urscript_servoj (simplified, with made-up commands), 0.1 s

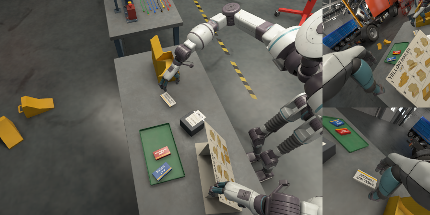R joints 81 78 -68 109 70 -46 17, 679 -424 924, 0 0 -100, 95 32 0, 81, tips 20 7 154, 30 109 155, 6 108 154. L joints 78 83 -40 110 104 -59 -17, 649 422 1165, 13 -12 -98, -76 63 -18, 90, tips 21 -3 153, 30 -113 155, 6 -113 154. Torso joints 470. Base. Camera 893 621 2149, -7 -58 -81, -97 22 -8
right: servoj([1.4094, 1.3582, -1.1856, 1.9043, 1.2195, -0.8066, 0.2942])
right: rq_move(81)
right: set_thumb([0.020, 0.007, 0.154])
right: set_index([0.030, 0.109, 0.155])
right: set_middle([0.006, 0.108, 0.154])
left: servoj([1.3637, 1.4527, -0.6974, 1.9168, 1.8136, -1.0339, -0.2917])
left: rq_move(63)
left: set_thumb([0.021, -0.003, 0.153])
left: set_index([0.030, -0.113, 0.155])
left: set_middle([0.006, -0.113, 0.154])
set_torso([0.470])
set_base([0.000, 0.000, 0.0000])

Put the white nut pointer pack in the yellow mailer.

right: servoj([1.4143, 1.3177, -1.1825, 1.8825, 1.2079, -0.8244, 0.2957])
right: rq_move(84)
right: set_thumb([0.021, 0.008, 0.154])
right: set_index([0.030, 0.108, 0.154])
right: set_middle([0.006, 0.109, 0.154])
left: servoj([1.3631, 1.4532, -0.6975, 1.9165, 1.8150, -1.0326, -0.2928])
left: rq_move(62)
left: set_middle([0.006, -0.114, 0.154])
